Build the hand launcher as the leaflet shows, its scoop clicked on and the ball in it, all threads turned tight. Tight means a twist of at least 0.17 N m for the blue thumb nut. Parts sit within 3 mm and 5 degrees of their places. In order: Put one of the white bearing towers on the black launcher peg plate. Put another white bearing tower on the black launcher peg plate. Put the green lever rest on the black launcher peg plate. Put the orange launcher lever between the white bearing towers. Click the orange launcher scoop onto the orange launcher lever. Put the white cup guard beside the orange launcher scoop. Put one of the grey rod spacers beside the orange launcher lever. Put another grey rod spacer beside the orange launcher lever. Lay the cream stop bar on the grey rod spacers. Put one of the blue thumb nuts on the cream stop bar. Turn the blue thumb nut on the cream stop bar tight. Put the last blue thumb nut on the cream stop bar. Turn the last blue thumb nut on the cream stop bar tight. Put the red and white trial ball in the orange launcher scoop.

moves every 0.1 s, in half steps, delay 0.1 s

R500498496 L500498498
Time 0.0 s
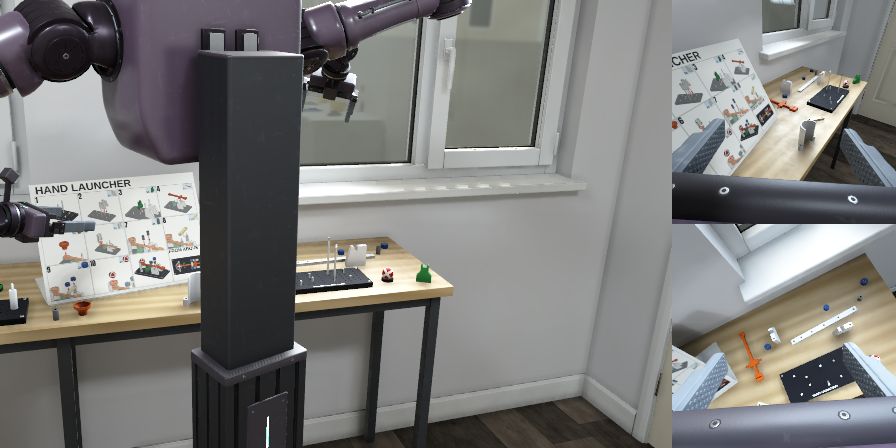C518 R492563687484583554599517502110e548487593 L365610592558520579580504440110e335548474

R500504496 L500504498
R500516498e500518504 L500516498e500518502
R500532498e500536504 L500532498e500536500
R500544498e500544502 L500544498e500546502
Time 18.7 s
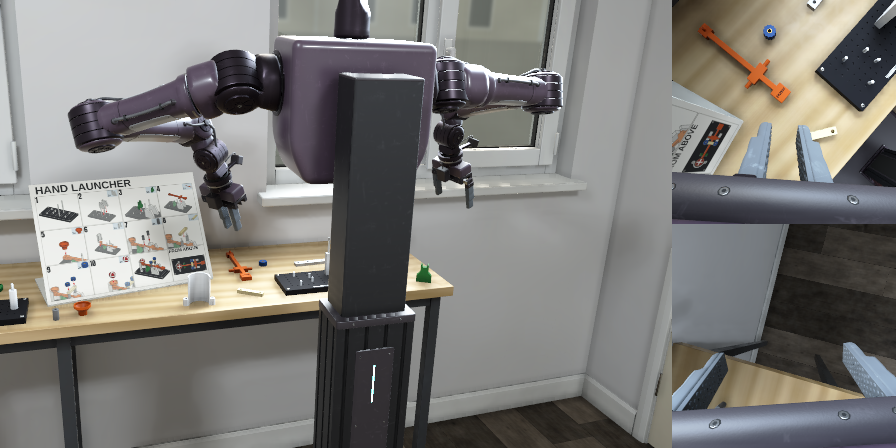C518 R590626728521593529563510423110e621538654 L437635667521593531584500446023e380559585

hold
hold
R499498496
hold
R499496496
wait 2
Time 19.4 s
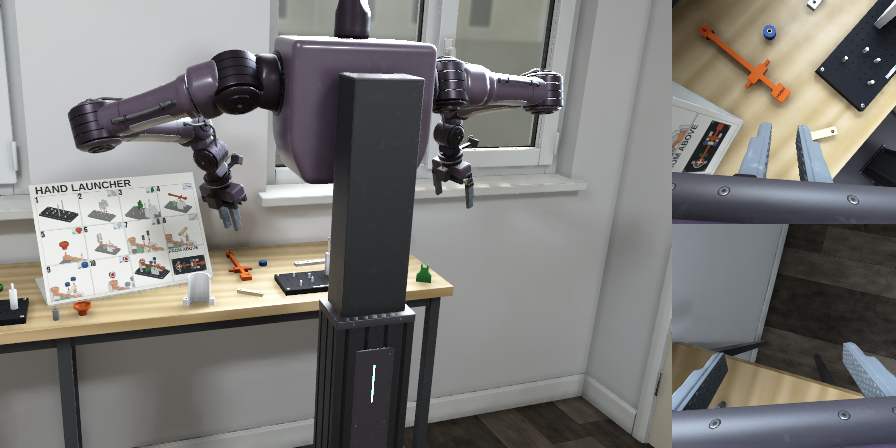C518 R590626728521593529563510423110e621538654 L437635667521593531584500446023e380559585

R481506494500502500460
R456516491500506500460
R431526485497510499460 L499500498
R413532483496512500460
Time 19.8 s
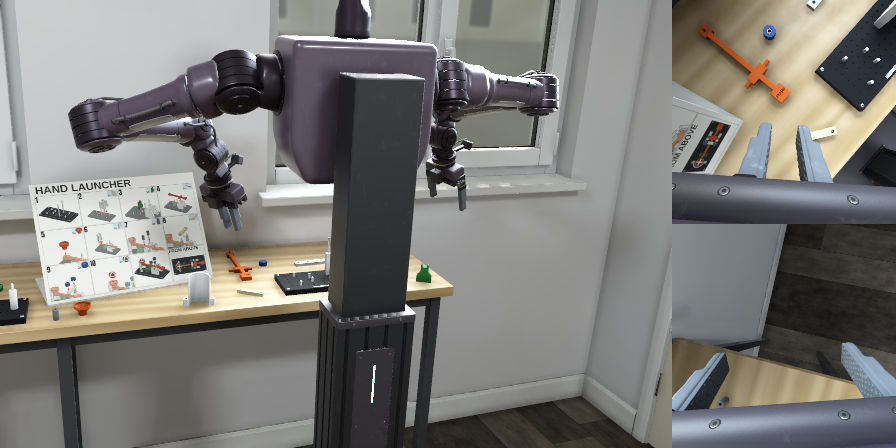C518 R583629727522593528561510421100e619540657 L437635667520593531584500446023e380559585

R406534482496514500460
R405536480495514498460e431534566
R405536480497514497470e419516570
R406534482497514499500e410500569
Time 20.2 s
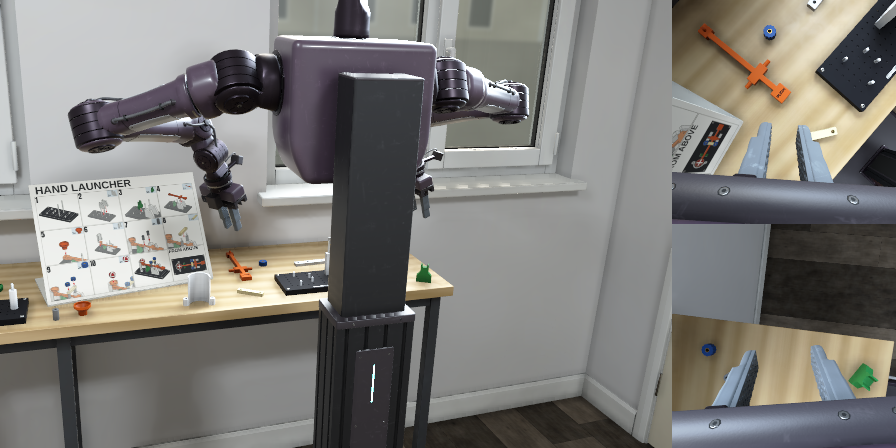C518 R562637723526594522552506415042e607547670 L437635667521593531584500446023e380559585

R406534482497514499500e404498563
R405536480497514499500e393498557
R406534482495512498500e386494549
R408534483497512497500e382490539
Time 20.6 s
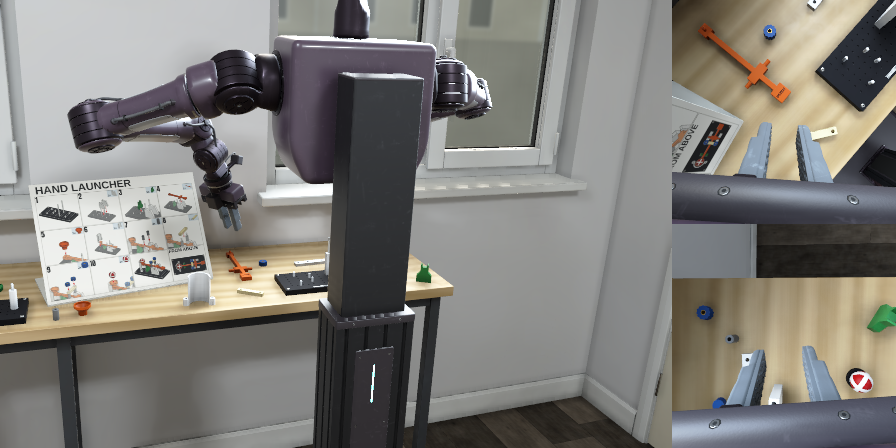C518 R541645719529594517543503410034e585547684 L437635667521593531584500446023e380559585

R412534481497514499500e378494528
R421528482497512499500e392502514
R440520488497508499500e422512503
R464514490500506500500
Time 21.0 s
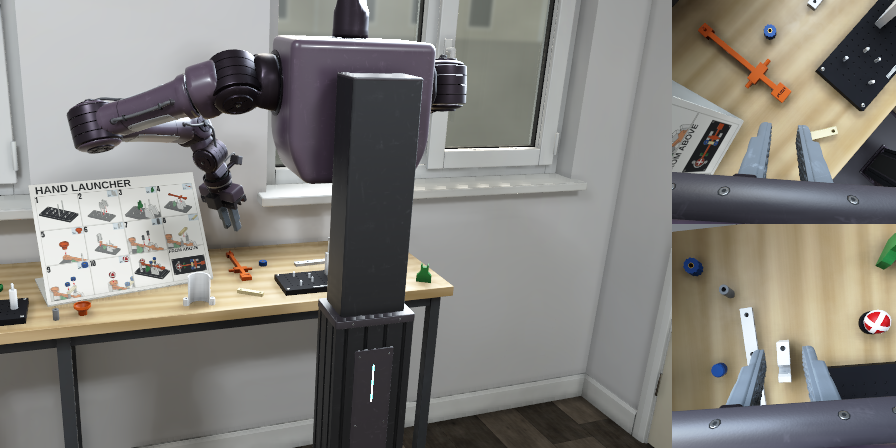C518 R522653715532594512534500406034e560546690 L437635667521593531584500446023e380559585

R485506493
R497502497
hold
hold
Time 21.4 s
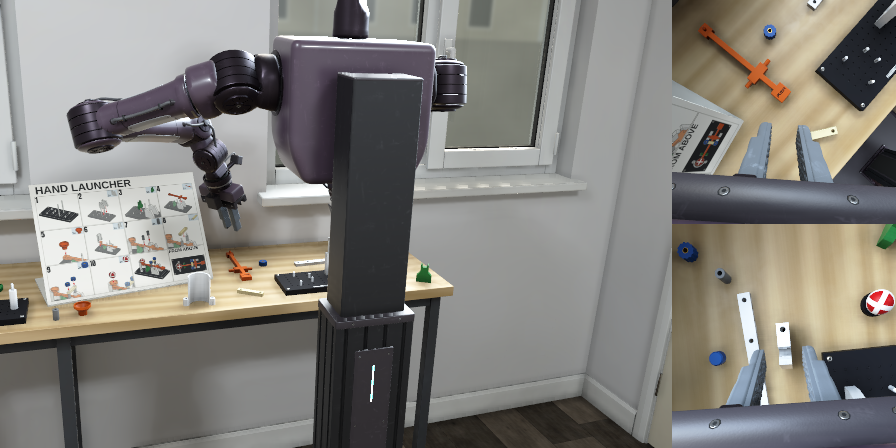C518 R518654715533594512532501405034e554548690 L437635667521593531584500446023e380559584

hold
hold
R504498499
R506498500
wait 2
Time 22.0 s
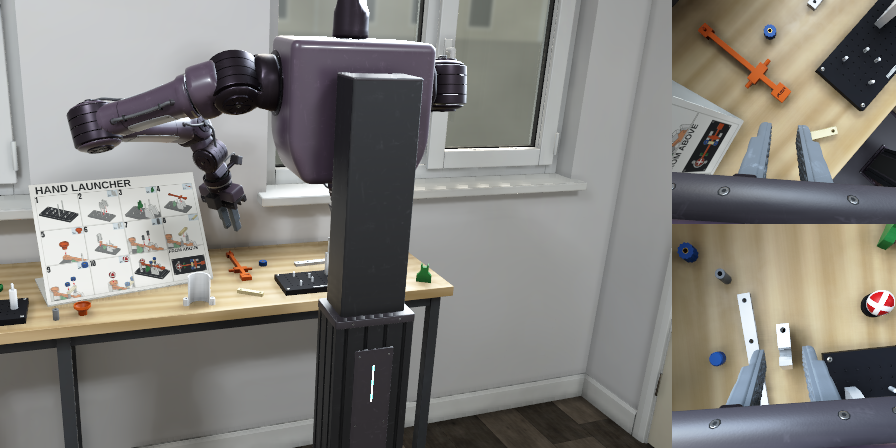C518 R519654715533594512532501405034e555548690 L437635667521593531584500446023e380559585

hold
R502514499498500501500
R504530499
R508534499
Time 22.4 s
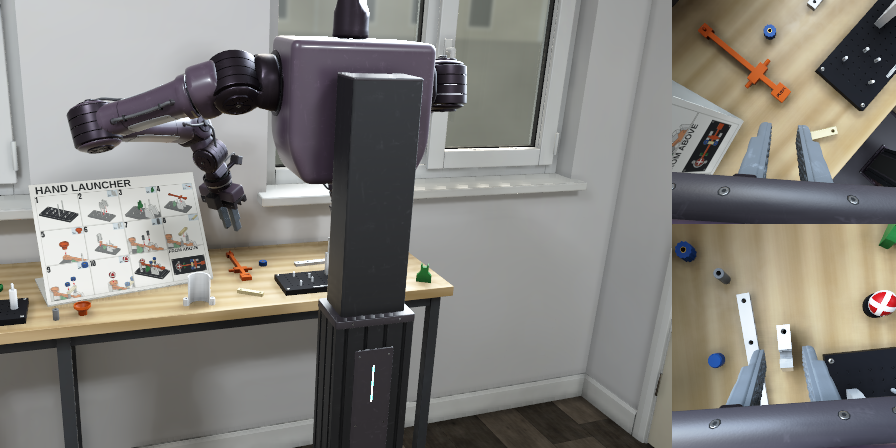C518 R519655715532594511532500405034e554548689 L437635667521593531584500446023e380559585

R511532500500498500500
R511528500
R511522500500500500500
R507512502
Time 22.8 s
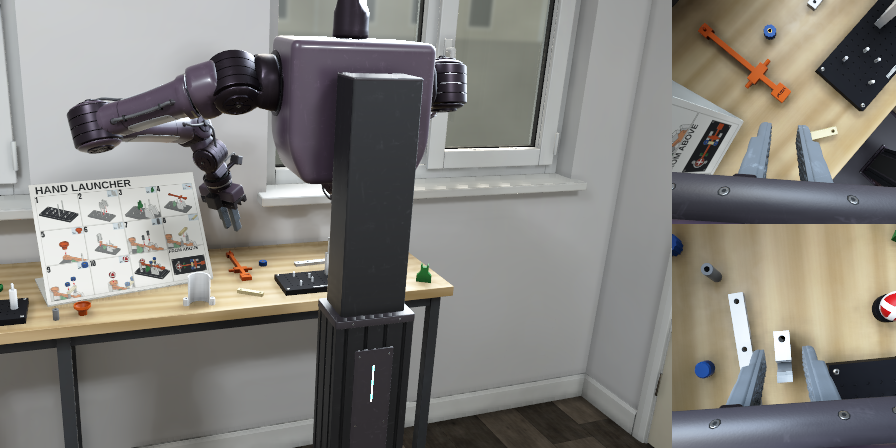C518 R521663715533594511533499406034e553553688 L437635667521593531584500446023e380559585

hold
R501498497
R501498497500500500466
hold
hold
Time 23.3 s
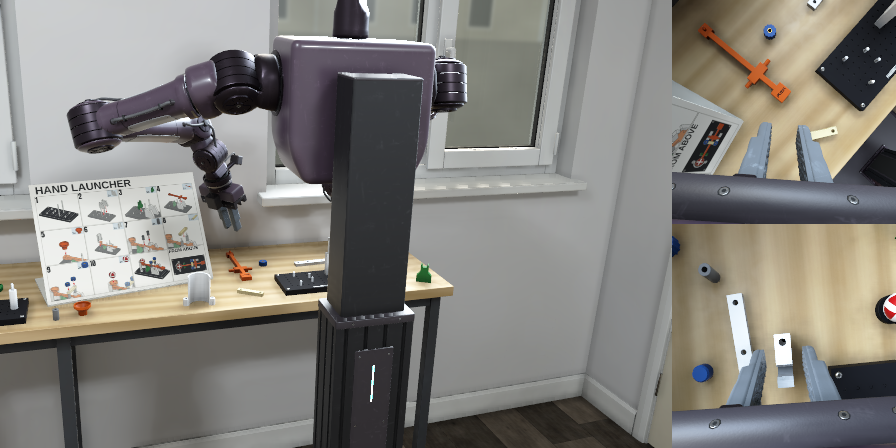C518 R521665716533594511533499406034e553554688 L437635667521593531584500446023e380559585

hold
hold
hold
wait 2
R497476497
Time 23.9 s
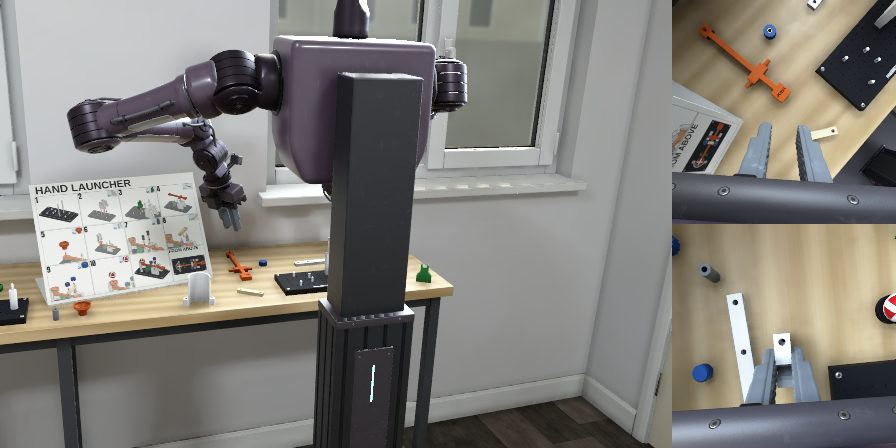C518 R521665716533594511533499406013e553554688 L437635667521593531584500446023e380559585

R491450493498496501500
R488428479492480503500
R487412464485462506500e524432513
R488406455479446508500e525416510
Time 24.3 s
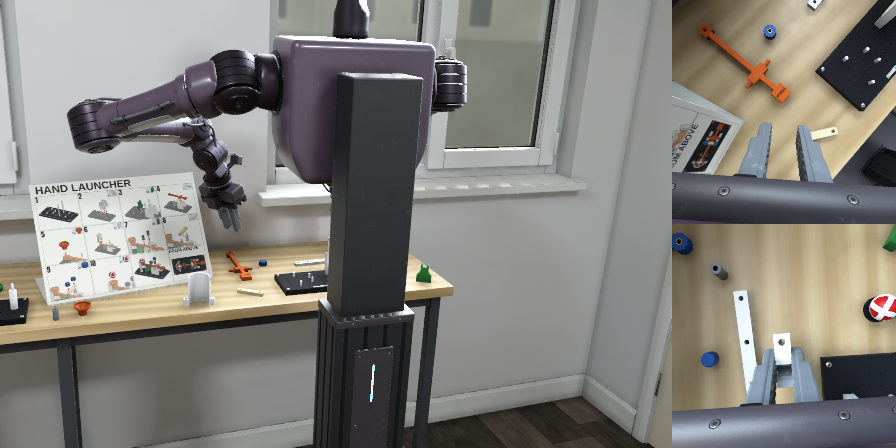C518 R519655714531595511539497408013e556548690 L437635667521593531584499446023e380559585

R490406450477438508500e529412504 Le500498504
R491408448477434508500e531416497
R491408448479434508500e535424491
R490408450482434509500e529418485
